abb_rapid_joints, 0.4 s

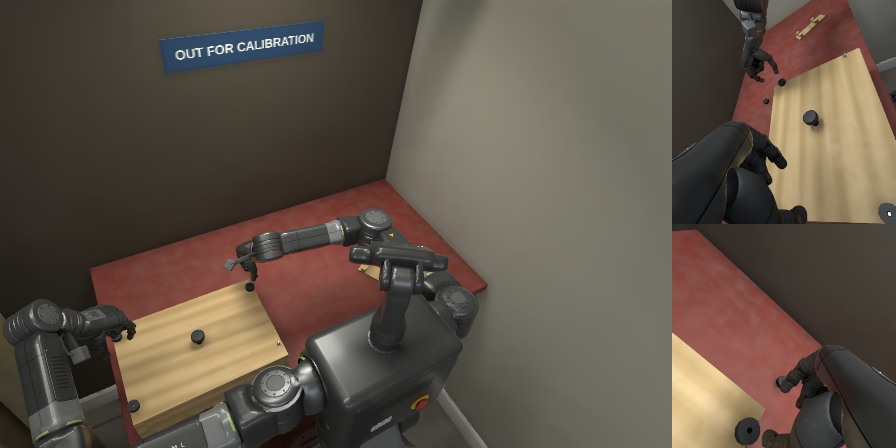R joints 87 2 -86 87 50 -86 78, 493 112 1000, 0 -1 -100, 99 11 0, 27, tips 15 18 124, 16 76 126, 6 43 74, -10 40 66, -22 39 59. L joints 82 93 -63 91 124 -91 -61, 337 479 1102, 0 0 -100, -41 91 0, 28, tips 15 -17 124, 15 -77 126, 7 -43 74, -10 -40 66, -22 -39 60. Torso joints 318. Base. Camera -318 369 2026, 59 -41 -69, -49 -87 9
T_ROB_R: MoveAbsJ [87.3,2.2,-85.7,87.4,49.5,-86.4,78.2], vmax, fine, tool0;
T_ROB_R: g_MoveTo 27.3;
T_ROB_R: Set_thumb [14.5,17.6,124.1];
T_ROB_R: Set_index [15.5,76.3,125.6];
T_ROB_R: Set_middle [6.2,43.4,74.3];
T_ROB_R: Set_ring [-9.7,39.8,65.8];
T_ROB_R: Set_little [-21.5,39.4,59.4];
T_ROB_L: MoveAbsJ [82.1,92.8,-63.0,91.5,124.3,-91.2,-61.1], vmax, fine, tool0;
T_ROB_L: g_MoveTo 27.9;
T_ROB_L: Set_thumb [15.4,-17.1,124.3];
T_ROB_L: Set_index [14.6,-76.8,125.5];
T_ROB_L: Set_middle [6.5,-43.3,74.0];
T_ROB_L: Set_ring [-9.6,-40.2,65.7];
T_ROB_L: Set_little [-21.7,-38.8,59.7];
Set_torso [318.5];
Set_base [0.0,0.0,0.0];

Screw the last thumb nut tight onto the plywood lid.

T_ROB_R: MoveAbsJ [86.1,6.9,-83.6,79.2,54.3,-71.4,54.3], vmax, fine, tool0;
T_ROB_R: g_MoveTo 27.5;
T_ROB_R: Set_thumb [13.8,16.9,124.6];
T_ROB_R: Set_index [15.5,76.2,125.6];
T_ROB_R: Set_middle [6.4,43.8,73.9];
T_ROB_R: Set_ring [-9.8,39.8,65.9];
T_ROB_R: Set_little [-20.9,39.4,58.8];
T_ROB_L: MoveAbsJ [82.1,92.8,-63.0,91.4,124.3,-91.2,-61.1], vmax, fine, tool0;
T_ROB_L: g_MoveTo 28.0;
T_ROB_L: Set_thumb [15.7,-17.4,124.5];
T_ROB_L: Set_index [14.6,-76.6,125.6];
T_ROB_L: Set_middle [6.5,-43.2,73.7];
T_ROB_L: Set_ring [-9.7,-40.3,65.8];
T_ROB_L: Set_little [-21.5,-38.8,59.7];
Set_base [-0.1,0.1,0.0];
